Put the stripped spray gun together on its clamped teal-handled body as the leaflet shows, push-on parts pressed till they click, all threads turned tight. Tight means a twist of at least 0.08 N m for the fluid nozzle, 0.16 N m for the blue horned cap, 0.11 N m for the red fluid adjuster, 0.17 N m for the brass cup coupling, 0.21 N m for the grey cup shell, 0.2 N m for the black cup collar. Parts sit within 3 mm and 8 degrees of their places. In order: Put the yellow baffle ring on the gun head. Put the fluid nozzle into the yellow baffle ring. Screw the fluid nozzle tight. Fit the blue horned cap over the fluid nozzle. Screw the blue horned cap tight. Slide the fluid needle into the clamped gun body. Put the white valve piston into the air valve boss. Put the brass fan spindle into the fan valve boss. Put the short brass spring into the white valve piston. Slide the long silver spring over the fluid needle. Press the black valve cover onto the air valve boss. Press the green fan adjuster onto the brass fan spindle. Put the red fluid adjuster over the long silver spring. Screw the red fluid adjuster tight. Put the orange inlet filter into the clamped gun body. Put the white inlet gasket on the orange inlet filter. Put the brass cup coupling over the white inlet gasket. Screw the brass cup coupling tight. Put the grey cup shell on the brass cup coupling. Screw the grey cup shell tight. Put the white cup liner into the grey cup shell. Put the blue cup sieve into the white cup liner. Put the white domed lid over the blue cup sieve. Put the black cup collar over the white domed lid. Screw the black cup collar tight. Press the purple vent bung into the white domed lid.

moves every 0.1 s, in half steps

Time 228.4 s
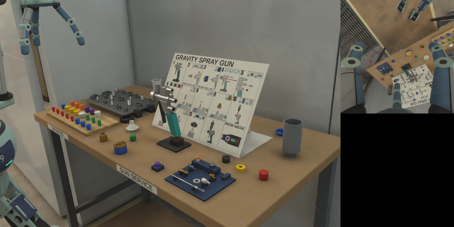C520 R420524455500600499530501596142t500418647i571541647m429541647e339447482

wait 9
R500502497t500501500i499500500m501500500
R501506487t500512500i490494500m510494500
R503516473500502500500
R503532452500512500500t500510499i491495499m509495499
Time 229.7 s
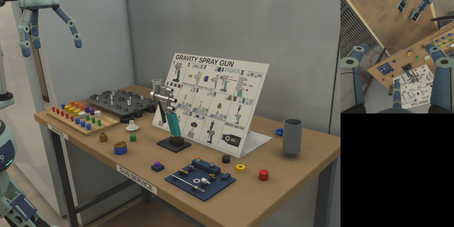C520 R421526452500600500530500595128t500428647i562536647m438536647e340447482

R502548435500522500500t500507499i491495499m509495499
R502558425500524500500t500506500i490495500m510495500
R504556426499520499500t500505500i490494500m510494500
R505544440499512499500t500506500i489494500m511494500
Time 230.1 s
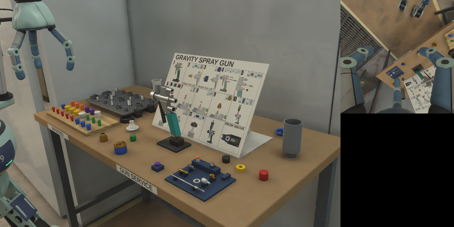C520 R421537437500600500545500589106t500436647i552530647m448530647e349448478

R503528460t500507500i490494500m510494500
R502514480t500508500i490494500m510494500
Rt500508500i490494496m510494496
Rt500509500i490494492m510494492
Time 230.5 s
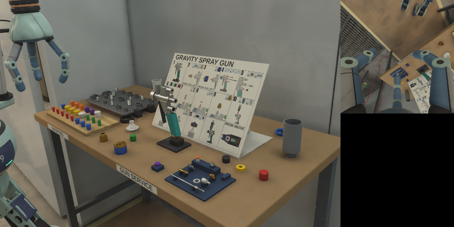C520 R422541432500600500546500589081t500445646i539523646m461523646e352449476

Rt500509500i488493487m512493487
Rt500511497i490494490m510494490
Rt500512493i492495494m508495494 B501499504
Rt500512489i497498498m503498498 B502496512
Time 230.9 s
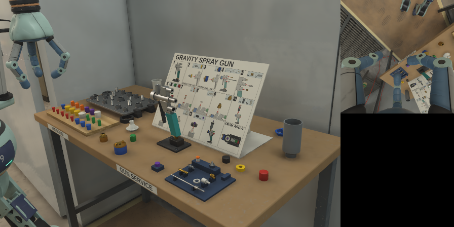C520 R422541432500600500546500589051t500459643i526515633m474515633e352449476

Rt500512489i497499499m503499499 B503493522
Rt500510493i499500499m501500499 B505491531
Rt500506500i492495496m508495496 B507489539
Rt500494505i500499500m500499500 B508486546
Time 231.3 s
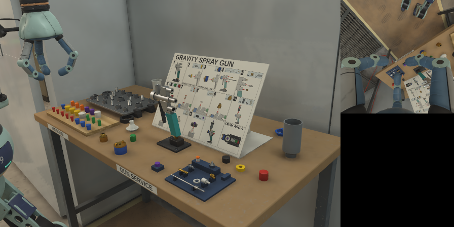C520 R427541436500600500538500593038t500472634i522513632m478513632e354449473

Rt500497500i501500501m499500501 B510484554
Rt500501497 B511482562
B512480567
Rt500503498 B513478572
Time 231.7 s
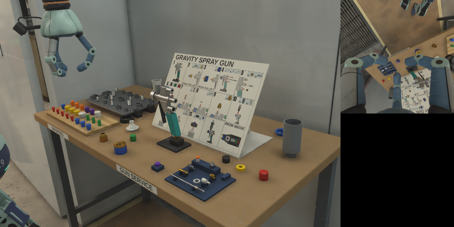C520 R436541444500600500520500598039t500471633i523513632m477513632e358449467

Rt500504498i498499499m502499499 B514478575
Rt500502500i500501500m500501500 B514478578
Rt500501500 B515477580
B515477579
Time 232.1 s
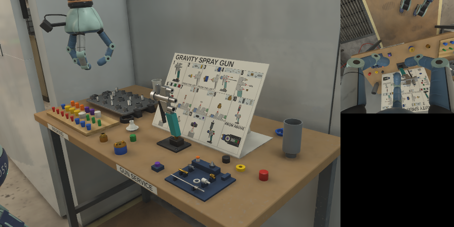C520 R446541457500600500497500600037t500473633i523513632m477513632e365449461

Ri501500500m499500500 B515477579
B514477580
B513478575
B513479573
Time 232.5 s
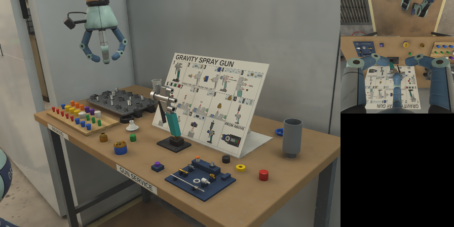C520 R453541472500600500473500596038t500473632i523513632m477513632e372449456

B512480567
B511482562
B510484555
B509485549
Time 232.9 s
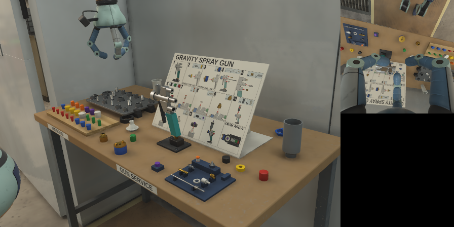C520 R456541485500600500455500589038t500473632i523513632m477513632e379449454

B507488541
B505491531
B504493523
B502496514
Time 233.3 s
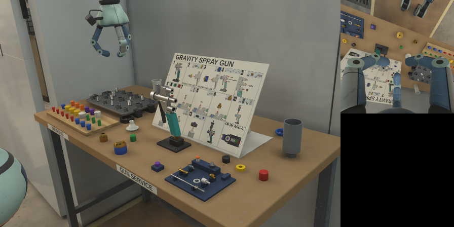C520 R456541492500600500446500584038t500473632i523513632m477513632e383449454

hold
hold
hold
hold
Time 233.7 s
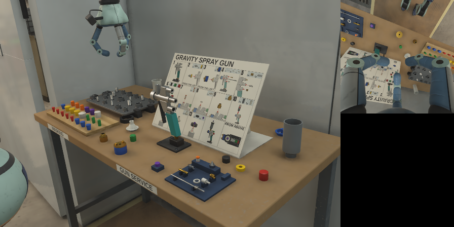C520 R456541493500600500445500584038t500473632i523513632m477513632e383449454

hold
R518514492
R537528482
R561546474
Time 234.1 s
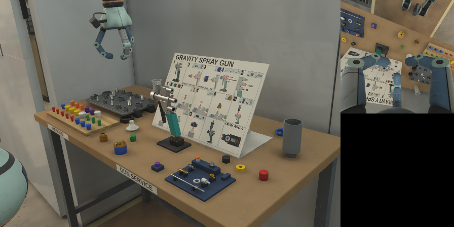C520 R460544491500600500445500584038t500473632i523513632m477513632e387450455

R577560464
R588568458
R589568456
R592570456
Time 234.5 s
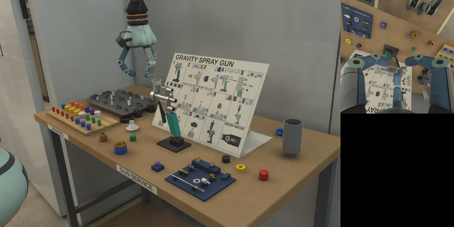C520 R478558483499600500445499584038t500473632i524513632m476513632e404457459

R592570456
R591570458
R591570458
R589568456
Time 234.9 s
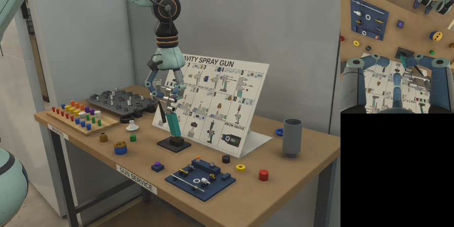C520 R498573474499600500445499584038t500473632i524513632m476513632e423469459

R594570455
R592572456
R591572458500502497500
R588572458500508497500
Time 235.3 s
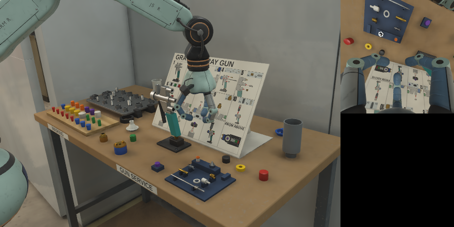C520 R518589464499600500446499584038t500473632i524513632m476513632e441487456

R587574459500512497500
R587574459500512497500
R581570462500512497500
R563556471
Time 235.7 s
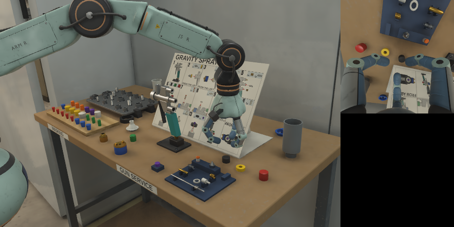C520 R536604455499600500453500588038t500473632i524513632m476513632e455513451

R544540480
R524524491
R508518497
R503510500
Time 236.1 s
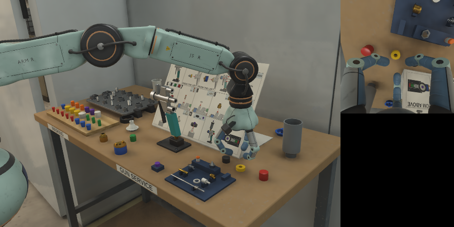C520 R542610453500600500454500589038t500473632i524513632m476513632e458526448

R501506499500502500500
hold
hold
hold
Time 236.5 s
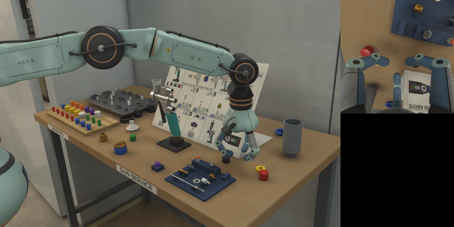C520 R542611453500600500455500589038t500473632i524513632m476513632e458527448

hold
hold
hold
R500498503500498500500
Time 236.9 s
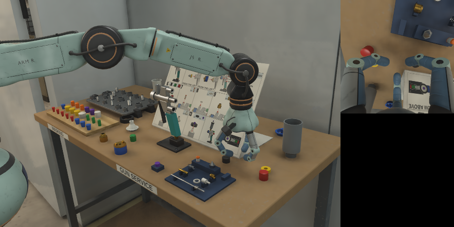C520 R542611453500600500455500589038t500473632i524513632m476513632e458527448

R499486507500494500500
R498474511500490500500
R497470513500488500500
R497472513500488500500
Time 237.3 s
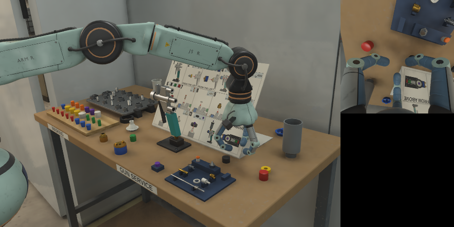C520 R542607455500600500449500586038t500473632i524513632m476513632e457524449

R498482509
hold
hold
hold
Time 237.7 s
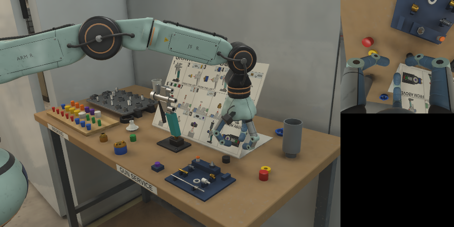C520 R542604456500600500447500585038t500473632i524513632m476513632e457522450

B500498500
B501493500
B503485501
B504477502
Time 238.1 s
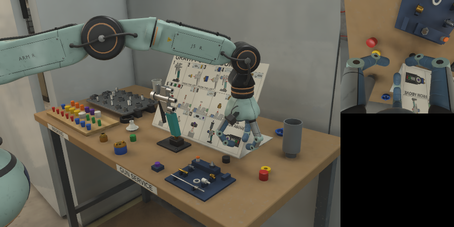C520 R545604454500600500447500584038t500473632i524513632m476513632e460522448

B505472503
B506470503
B506470502
B505472502
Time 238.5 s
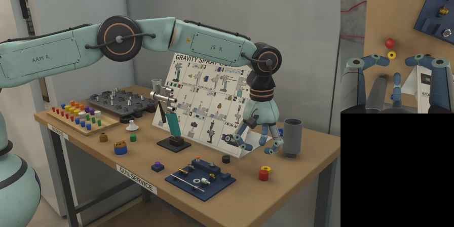C520 R556605447500600500446500584038t500473632i524513632m476513632e470522441

B504478502
B502484502
B501493501
hold
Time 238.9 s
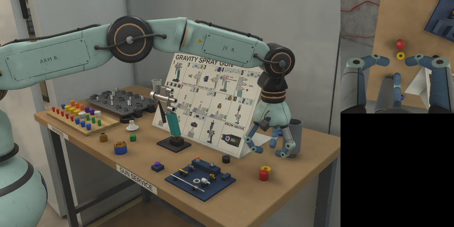C520 R561605444500600500445500584038t500473632i524513632m476513632e476522437

hold
hold
hold
hold
